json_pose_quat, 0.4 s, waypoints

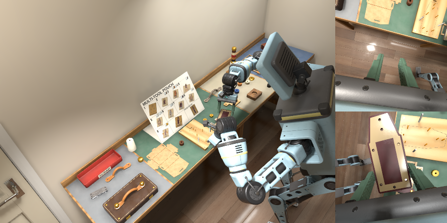R 487 1 970, -2 40 -92, 100 2 -1, 72. L 448 350 1073, 34 -11 -93, -33 -95 0, 33. Base. Camera 143 1250 2213, 38 -63 -68, -90 -42 -11
{"right": {"position": [0.487, 0.001, 0.970], "rotation": [0.149, -0.685, -0.700, -0.137], "gripper": 0.072}, "left": {"position": [0.448, 0.350, 1.073], "rotation": [0.029, 0.970, -0.163, 0.179], "gripper": 0.033}, "base": [0.000, 0.000, 0.000]}

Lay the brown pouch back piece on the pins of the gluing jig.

{"right": {"rotation": [0.150, -0.685, -0.700, -0.137], "gripper": 0.065}, "base": [-0.005, 0.034, 0.025]}
